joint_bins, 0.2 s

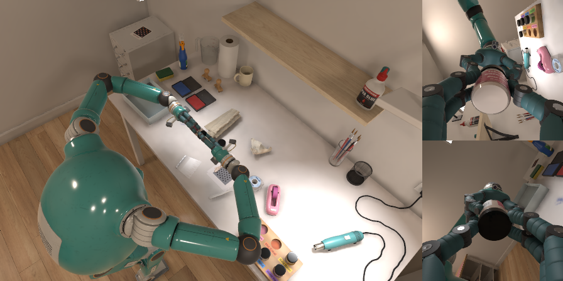R joints 81 74 -62 112 3 34 -133, 470 -27 262, 0 100 -1, 51 -1 -86, 33, tips 0 -24 144, 12 26 146, -12 25 146. L joints 78 71 -59 111 -2 33 62, 470 11 259, 0 -100 0, 34 0 -94, 29, tips 0 23 144, 12 -21 146, -12 -23 146. Torso joints 400. Base. Camera 7 -601 1305, 38 42 -82, 77 -64 3

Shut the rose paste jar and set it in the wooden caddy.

135 130 120 128 136 128 155 36 128 128 128 128 128 128 128 128 128 122 125 137 127 116 129 103 29 128 128 128 128 128 128 128 128 128 128 128 128 128
